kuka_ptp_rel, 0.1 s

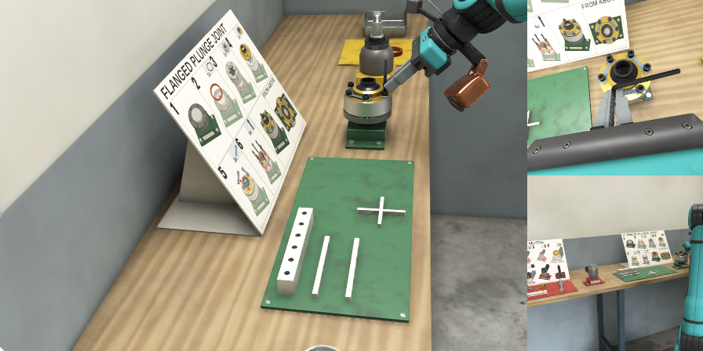R joints 53 0 110 46 46 107, 563 -479 930, 70 -8 -71, -11 -99 0, 5. Camera 655 687 1427, 13 -85 -51, -99 -11 -8

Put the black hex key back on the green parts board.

PTP_REL {A1 0.04, A2 -0.17, A3 -0.44, A4 -0.37, A5 0.66, A6 0.39}
GRIP(0.0)
